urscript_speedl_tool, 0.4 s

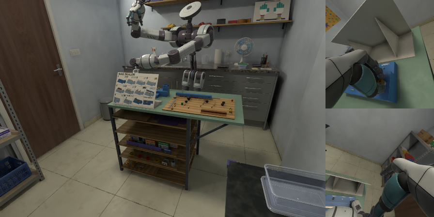R -244 -99 1715, 0 100 0, -63 0 -78, 119, tips 21 -14 152, 30 130 154, 6 130 155. L -285 483 1693, 13 99 -4, -20 6 98, 12, tips 21 -42 153, 34 -74 155, 9 -74 154. Base. Camera 1395, -2 41 91, 100 4 0

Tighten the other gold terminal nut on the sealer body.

speedl(in_tool([0.000, 0.000, 0.000, 0.00, 0.00, 0.00]), a=5) # right
rq_move(0) # right
set_thumb([0.000, 0.000, 0.000]) # right
set_index([0.000, 0.000, 0.000]) # right
set_middle([0.000, 0.000, 0.000]) # right
speedl(in_tool([0.000, 0.002, 0.004, 0.01, 0.03, 0.22]), a=5) # left
rq_move(255) # left
set_thumb([0.004, -0.032, -0.012]) # left
set_index([-0.003, 0.017, -0.006]) # left
set_middle([-0.001, 0.015, -0.008]) # left
set_base([0.000, 0.000, 0.000])
